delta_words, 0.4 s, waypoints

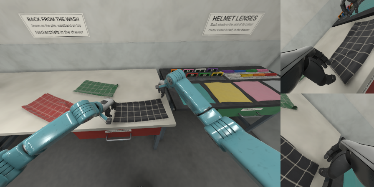R 145 454 502, -1 100 0, -9 0 100, 32, tips 15 24 124, 21 71 125, 4 70 126. L -165 464 352, 3 98 17, -20 17 -97, 33, tips 15 -23 124, 21 -71 125, 4 -71 125. Base. Head 0 42. Camera 1368, 0 67 74, 100 0 0

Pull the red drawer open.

R right 0 close 1t500500500i500499500m500499500 L right 27 down 47 near 130 tipaway 13 ccw 13 tipright 1 open 1t500500500i500500500m500500500 E500501
